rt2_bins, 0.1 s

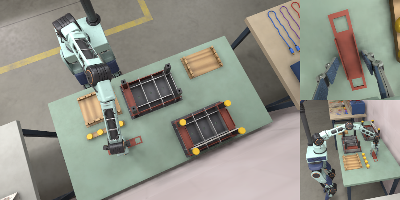R 694 20 844, 0 1 -100, -100 4 0, 64. Base. Camera 723 160 2031, -20 10 -98, 38 92 2

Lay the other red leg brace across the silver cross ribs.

0 128 128 128 128 128 128 210 128 128 128
